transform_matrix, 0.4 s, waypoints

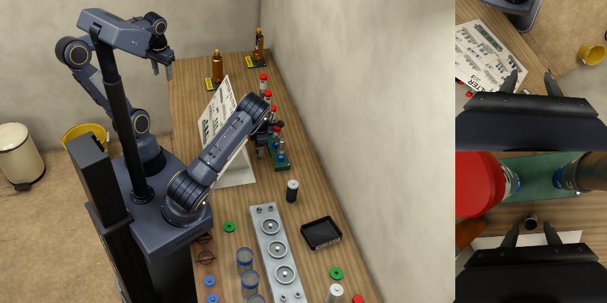R 526 3 51, 0 0 -100, -42 -91 0, 52. L 264 302 394, 0 0 -100, -35 94 0, 56. Base. Camera -315 -980 1416, 39 56 -73, 81 -58 -2
right matrix: 0.907 -0.421 -0.003 0.526 -0.421 -0.907 0.000 0.003 -0.002 0.002 -1.000 0.051; gripper: 0.052
left matrix: -0.936 -0.351 0.000 0.264 -0.351 0.936 -0.003 0.302 0.001 -0.003 -1.000 0.394; gripper: 0.056
base: 0.000 0.000 0.000

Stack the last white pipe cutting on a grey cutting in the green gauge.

right matrix: 0.906 -0.424 0.003 0.525 -0.424 -0.906 -0.003 0.002 0.004 0.001 -1.000 0.033; gripper: 0.000
